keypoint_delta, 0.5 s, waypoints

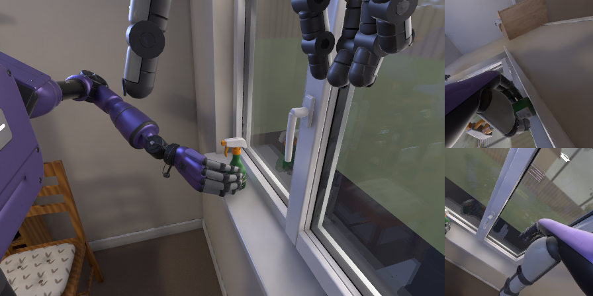R 20 49 260, 0 100 0, 96 0 27, 168, tips 26 -19 216, 37 182 218, 7 183 219, -22 184 213, -49 181 180. L 35 590 829, 95 25 20, -21 0 98, 63, tips 26 -36 218, 37 -125 220, 7 -125 219, -22 -126 213, -48 -129 191. Camera 636, -1 48 88, 100 1 0

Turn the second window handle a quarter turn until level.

R500500500500500500500500501 L483495497499500511503500489t500504500i500493500m500493500r500493500l500493500
